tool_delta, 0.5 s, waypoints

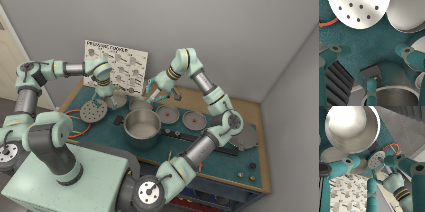R 12 640 590, -50 87 -4, -86 -50 -7, 46, tips 0 -31 146, 27 16 147, -26 15 146. L -217 796 677, -1 100 0, 22 0 98, 79, tips 0 51 146, 40 -23 147, -40 -23 147. Base. Camera 976, 5 76 64, 100 -7 0

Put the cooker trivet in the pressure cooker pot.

R500500500500500500501t500500500i500500500m500500500 L500500500500500500483t500490500i493504500m507504500
